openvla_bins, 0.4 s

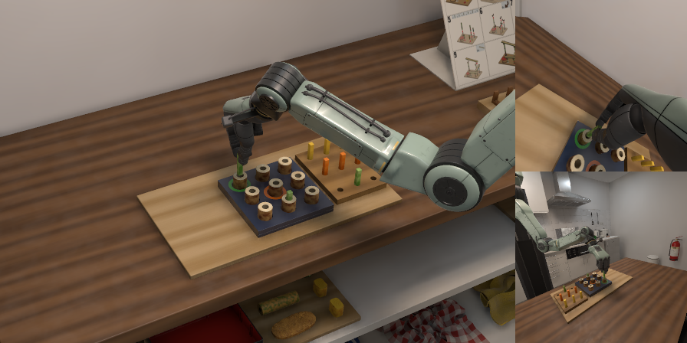R -34 -38 1734, -3 78 63, -41 -58 70, 0, tips 20 43 149, 22 68 150, 8 53 80, -13 50 71. Camera 1174, 3 -78 -63

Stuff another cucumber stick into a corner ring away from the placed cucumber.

127 146 141 128 128 128 0 128 128 128 128 128 128 128 128 128 128 128 128
